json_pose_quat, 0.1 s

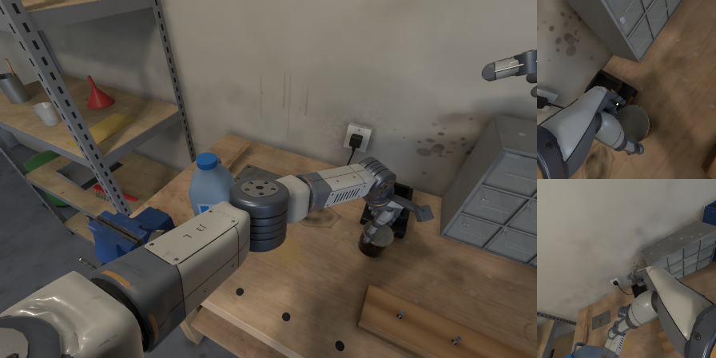R 463 -59 521, 36 78 -50, 86 -49 -14, 96, tips 15 -12 123, 21 106 124, 4 106 125, -13 107 122, -28 104 102. L 604 -19 74, -12 2 -99, -90 43 12, 59, tips 15 4 125, 15 -97 126, 6 -43 74, -10 -40 66, -21 -39 59. Camera 114 39 611, 66 35 -67, 47 -89 0
{"right": {"position": [0.463, -0.059, 0.521], "rotation": [0.301, -0.767, -0.405, -0.397], "gripper": 0.096, "thumb": [0.015, -0.012, 0.123], "index": [0.021, 0.106, 0.124], "middle": [0.004, 0.106, 0.125], "ring": [-0.013, 0.107, 0.122], "little": [-0.028, 0.104, 0.102]}, "left": {"position": [0.604, -0.019, 0.074], "rotation": [0.046, 0.534, -0.843, -0.039], "gripper": 0.059, "thumb": [0.015, 0.004, 0.125], "index": [0.015, -0.097, 0.126], "middle": [0.006, -0.043, 0.074], "ring": [-0.010, -0.040, 0.066], "little": [-0.021, -0.039, 0.059]}}

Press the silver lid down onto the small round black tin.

{"left": {"position": [0.605, -0.018, 0.081], "rotation": [0.047, 0.534, -0.844, -0.035], "gripper": 0.060, "thumb": [0.016, 0.004, 0.125], "index": [0.015, -0.097, 0.125]}}
